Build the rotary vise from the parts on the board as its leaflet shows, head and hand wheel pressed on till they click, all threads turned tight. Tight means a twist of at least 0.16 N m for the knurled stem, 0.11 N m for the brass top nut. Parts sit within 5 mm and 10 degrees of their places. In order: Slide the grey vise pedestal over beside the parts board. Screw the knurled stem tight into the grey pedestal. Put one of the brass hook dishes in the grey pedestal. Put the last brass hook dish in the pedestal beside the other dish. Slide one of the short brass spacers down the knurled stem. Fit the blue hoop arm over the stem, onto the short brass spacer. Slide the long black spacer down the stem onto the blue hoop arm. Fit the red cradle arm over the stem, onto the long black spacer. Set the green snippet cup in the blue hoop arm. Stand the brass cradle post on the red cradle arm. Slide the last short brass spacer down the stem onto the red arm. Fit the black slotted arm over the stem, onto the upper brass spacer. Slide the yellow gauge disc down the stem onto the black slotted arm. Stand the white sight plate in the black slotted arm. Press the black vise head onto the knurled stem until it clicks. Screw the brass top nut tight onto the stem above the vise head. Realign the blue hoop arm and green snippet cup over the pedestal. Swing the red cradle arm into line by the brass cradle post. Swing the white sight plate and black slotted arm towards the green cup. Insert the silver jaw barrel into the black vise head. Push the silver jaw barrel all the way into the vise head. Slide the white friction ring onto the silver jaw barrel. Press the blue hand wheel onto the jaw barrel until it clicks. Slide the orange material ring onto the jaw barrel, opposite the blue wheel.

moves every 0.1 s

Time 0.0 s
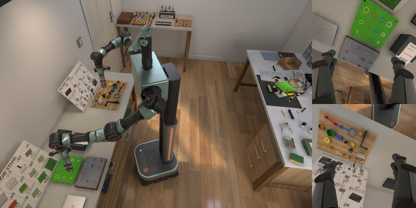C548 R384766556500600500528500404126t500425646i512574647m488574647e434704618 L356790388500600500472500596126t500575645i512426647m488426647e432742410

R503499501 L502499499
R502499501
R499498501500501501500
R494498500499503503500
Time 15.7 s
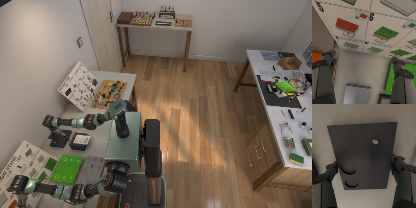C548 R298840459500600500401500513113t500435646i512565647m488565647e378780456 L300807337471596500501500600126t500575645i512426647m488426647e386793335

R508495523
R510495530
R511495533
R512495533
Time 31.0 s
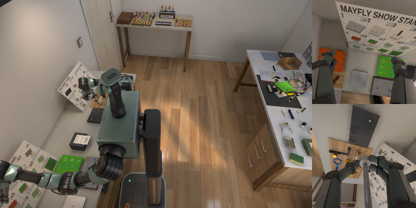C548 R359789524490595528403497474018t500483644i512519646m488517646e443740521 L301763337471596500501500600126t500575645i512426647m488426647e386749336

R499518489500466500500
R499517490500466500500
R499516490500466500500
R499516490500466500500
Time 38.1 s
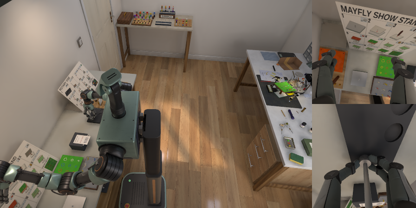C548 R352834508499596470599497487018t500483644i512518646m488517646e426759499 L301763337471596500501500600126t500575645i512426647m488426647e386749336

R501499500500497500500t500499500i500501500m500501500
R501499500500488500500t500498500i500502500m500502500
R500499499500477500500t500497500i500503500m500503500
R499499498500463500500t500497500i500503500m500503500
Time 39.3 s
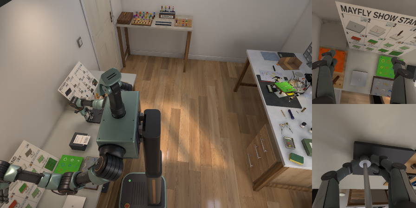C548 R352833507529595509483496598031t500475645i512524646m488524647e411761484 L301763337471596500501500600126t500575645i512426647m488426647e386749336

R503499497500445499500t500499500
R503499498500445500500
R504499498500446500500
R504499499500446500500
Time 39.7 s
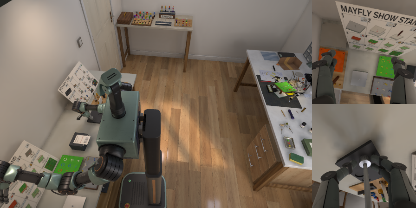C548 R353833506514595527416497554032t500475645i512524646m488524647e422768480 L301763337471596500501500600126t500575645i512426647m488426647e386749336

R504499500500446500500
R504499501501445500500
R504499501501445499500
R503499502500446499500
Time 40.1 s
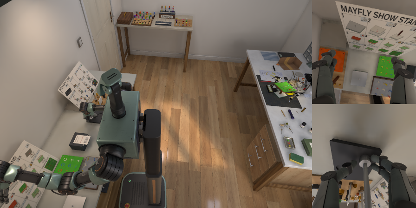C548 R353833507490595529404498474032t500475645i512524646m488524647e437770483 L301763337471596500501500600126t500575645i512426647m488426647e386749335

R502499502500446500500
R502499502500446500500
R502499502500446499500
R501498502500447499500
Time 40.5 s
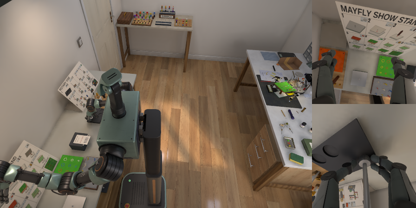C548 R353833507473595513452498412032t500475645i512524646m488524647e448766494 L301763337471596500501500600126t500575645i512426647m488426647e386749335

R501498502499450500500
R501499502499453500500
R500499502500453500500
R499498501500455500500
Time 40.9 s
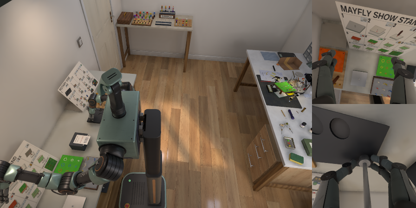C548 R353833508472595492520497402032t500475645i512524646m488524647e448760503 L301763337471596500501500600126t500575645i512426647m488426647e386749335

R499498501500463500500
R500498500500473500500
R501498499500486500500
hold
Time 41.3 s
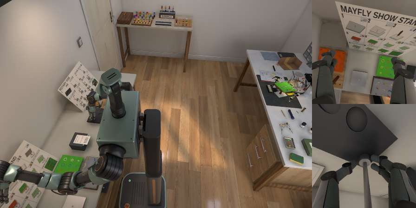C548 R353833508476595482551497414032t500475645i512524646m488524647e444759504 L300763337471596500501500600126t500575645i512426647m488426647e386749336

hold
Rt500501500i500499500m500498500
Rt500510500i500496500m500495500
R501500499501501500500t500505500
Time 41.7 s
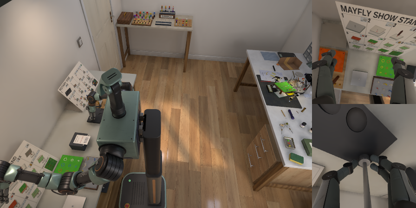C548 R353833508476596483551497414025t500479645i512522646m488521647e444759504 L301763337471596500501500600126t500575645i512426647m488426647e386749336

R501499499501504500500t500505500i500496500m500495500
R502499499500513501500t500499500i500496500m500495500
R502499499500523501500i500496500m500495500
R502499498500534500500t500507498i500496499m500495498
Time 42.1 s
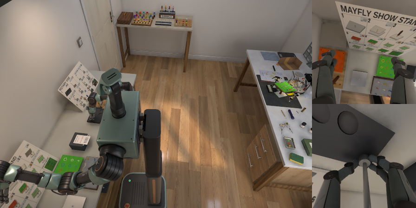C548 R353833508472595490527498404022t500479646i512518647m488518647e446759504 L301763337471596500501500600126t500575645i512426647m488426647e386749336

R502499498500542500500t500518493i500489496m500487495
R501499498500545500500t500523490i500486494m500484493
R501499497500547501500t500520491
R501498496500549501500t500521491i500485494m500482493
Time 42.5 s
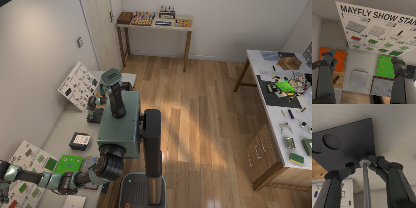C548 R353833508471595510461498408018t500482645i512517646m488518646e449763499 L301763337471596500501500600126t500575645i512426647m488426647e386749336

R500498496500553501500t500523489i500484493m500481492
R500498497500555500500t500524489i500483494m500480492
R499498497500555500500t500525488i500482493m500479491
R499498497500555500500
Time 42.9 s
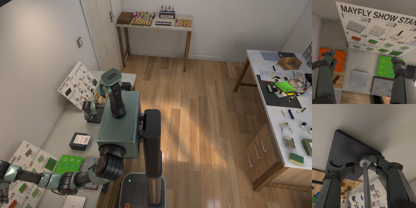C548 R353833507488595528406498466018t500483645i512517646m488518646e442769487 L301763337471596500501500600126t500575645i512426647m488426647e386749336

R499498498500555501500
R498499498500554501500t500524488
R498498499500555500500
R498498499500556500500
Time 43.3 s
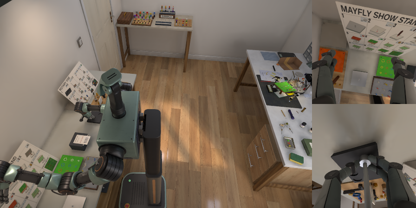C548 R353833506512595528411497546018t500483645i512517646m488518646e427769480 L301763337471596500501500600126t500575645i512426647m488426647e386749336

R498499500500554500500
R499498500500554501500
R499498501500556501500
R499498501500554500500
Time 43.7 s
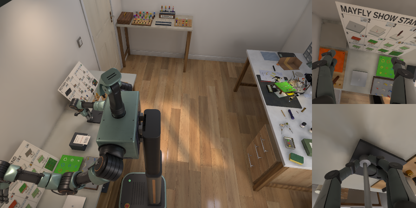C548 R352833507528595511473497596017t500483645i512517646m488518646e414763482 L301763337471596500501500600126t500575645i512426647m488426647e386749336

R500498501500555500500
R500498502500554501500
R501498502500555501500
R502498502501555501500
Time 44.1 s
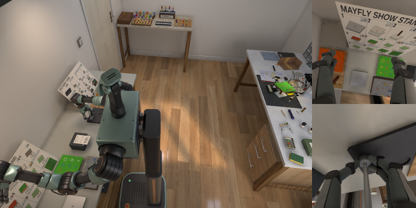C548 R352833507527595487552497586017t500483645i512517646m488518646e409757488 L301763337471596500501500600126t500575645i512426647m488426647e386749336

R502498501501555500500
R502498501500556500500
R503498501500554501500
R503498500500551501500
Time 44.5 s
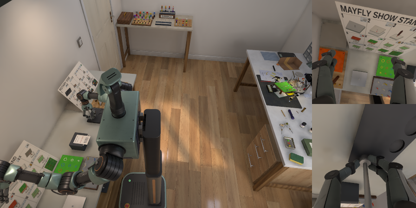C548 R352833508509596472598497521017t500483645i512517646m488518646e418758496 L301763337471596500501500600126t500575645i512426647m488426647e386749335

R503498500500540500500
R502498499499527500500
R501498499500512500500
hold
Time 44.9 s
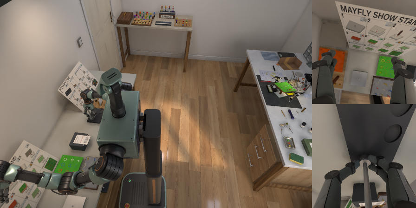C548 R352833508500596471599496487017t500483645i512517646m488518646e426759499 L301763337471596500501500600126t500575645i512426647m488426647e386749335

hold
R501498498500500501500
hold
hold
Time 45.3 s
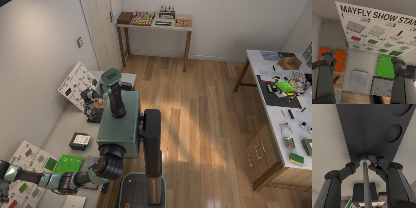C548 R352833508499596470599497487017t500483645i512517646m488518646e426759500 L301763337471596500501500600126t500575645i512426647m488426647e386749336

R501498499500499500500t500515494i500489496m500488496
R501498498500496500500t500503499i500498499m500498499
R500498498500487500500t500499500i500501500m500501500
R500498498500476500500t500498500i500502500m500502500
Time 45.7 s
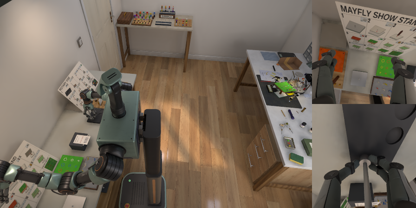C548 R352833508503595470600497501021t500481645i512519646m488519647e424758499 L301763337471596500501500600126t500575645i512426647m488426647e386749336

R499498498501462500500t500497500i500503500m500503500
R499498498501451500500t500495500i500504500m500505500
R499499496500445500500t500495500i500504500
R500499496500445499500
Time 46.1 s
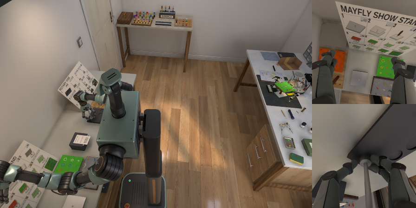C548 R352833507522595480574497567031t500476645i512524646m488524647e412757492 L300763337471596500501500600126t500575645i512426647m488426647e386749336

R502498497501445500500i500501500m500501500
R502498497501446500500
R503499497500446500500
R503499496500445499500
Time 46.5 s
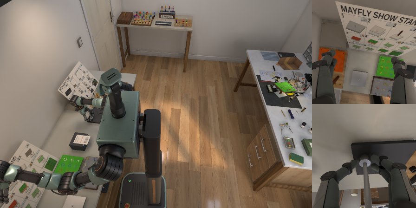C548 R352833507530595503502497600032t500475645i512524646m488524647e409759485 L301763337471596500501500600126t500575645i512426647m488426647e386749336

R503499497501444500500
R503499497500445500500
R504499498500445499500
R504499499500446499500
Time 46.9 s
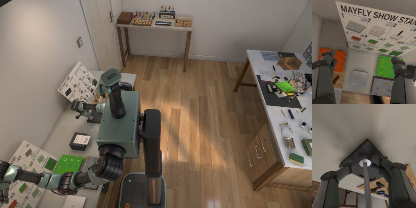C548 R353833506519595524427497568032t500475645i512524646m488524647e419766480 L301763337471596500501500600126t500575645i512426647m488426647e386749336

R504499500500446500500
R504499500500446500500
R504499500500446500500
R503499501500446500500
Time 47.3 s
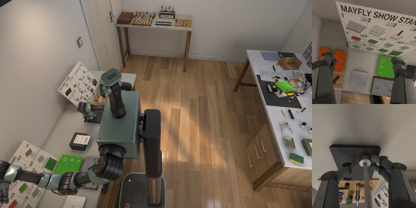C548 R353833507495595530400497493032t500475645i512524646m488524647e434770482 L301763337471596500501500600126t500575645i512426647m488426647e386749336

R503499502500446500500
R502499502500445499500
R502499502500446499500
R502499502500446500500
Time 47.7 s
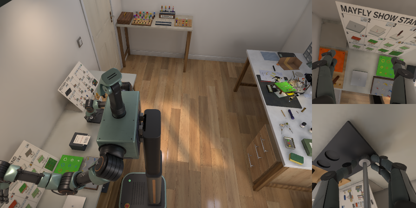C548 R353833507476595517437498422032t500475645i512524646m488524647e446767492 L301763337471596500501500600126t500575645i512426647m488426647e386749335

R501499502500449500500
R500499502500451500500
R500499502500452500500
R500499501500454500500
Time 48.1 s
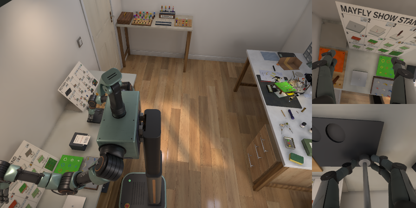C548 R353833508470595497504498400032t500475645i512524646m488524647e449761501 L301763337471596500501500600126t500575645i512426647m488426647e386749335

R500498501500457500500
R500498501500464500500
R500498500500474500500
R501499499500487500500
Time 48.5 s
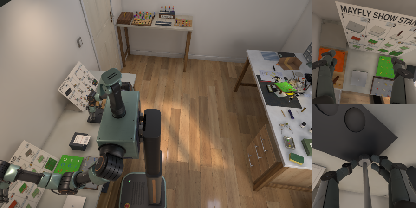C548 R353833508475595483549497413032t500475645i512524646m488524647e444759504 L301763337471596500501500600126t500575645i512426647m488426647e386749335

R501499499500496500500
hold
hold
R501499499500501500500t500506500i500494500m500495500
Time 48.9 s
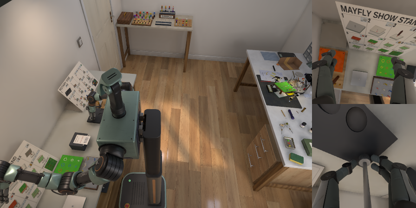C548 R353833508476595483550497414032t500475645i512524646m488524647e444759504 L301763337471596500501500600126t500575645i512426647m488426647e386749336

R501499500500502500500t500510500i500490500
Rt500504500i500496500m500495500
R502498499501503500500t500505500i500501500m500495500
R502499499500512500500t500499500i500501500m500495500
